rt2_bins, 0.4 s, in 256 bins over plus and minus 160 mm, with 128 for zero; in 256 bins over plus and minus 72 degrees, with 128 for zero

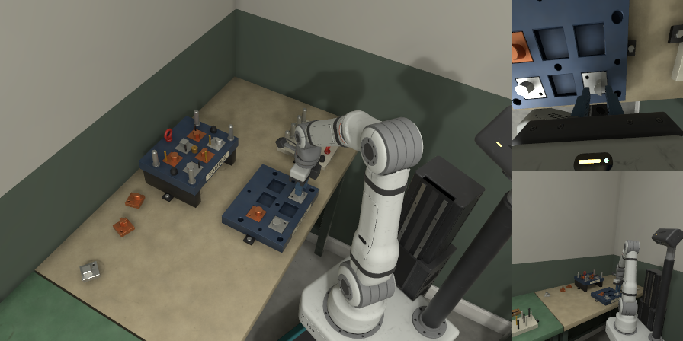R -47 -351 72, 0 0 -100, -93 -38 0, 26. Base. Camera 651 253 1142, -44 -51 -74, -79 61 4

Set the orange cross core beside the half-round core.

0 156 114 152 128 128 137 158 128 128 128
